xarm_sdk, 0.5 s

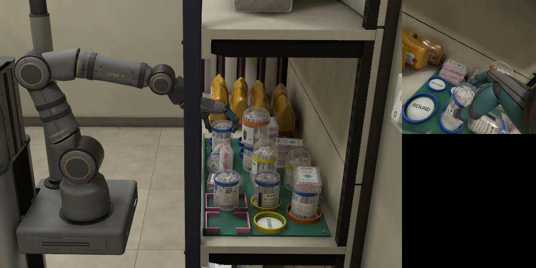R 431 53 80, 28 28 -92, 95 -25 21, 51, tips 13 7 104, 18 71 105, 3 71 105. Base. Camera 399 -1247 631, -2 92 -40, 100 2 0
arm.set_servo_cartesian([431.4, 52.6, 80.3, 167.2, -19.4, 79.6])
arm.set_gripper_position(542)
arm.move_thumb(12.6, 7.0, 104.5)
arm.move_index(17.9, 71.2, 105.5)
arm.move_middle(3.0, 70.7, 104.8)
base.move(0.0, 0.0, 0.0)

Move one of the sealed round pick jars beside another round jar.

arm.set_servo_cartesian([431.6, 52.0, 66.0, 167.2, -19.0, 79.6])
arm.set_gripper_position(388)
arm.move_thumb(13.6, 20.3, 102.9)
arm.move_index(17.0, 62.4, 104.5)
arm.move_middle(3.2, 67.0, 104.2)
base.move(0.0, -0.1, 0.0)
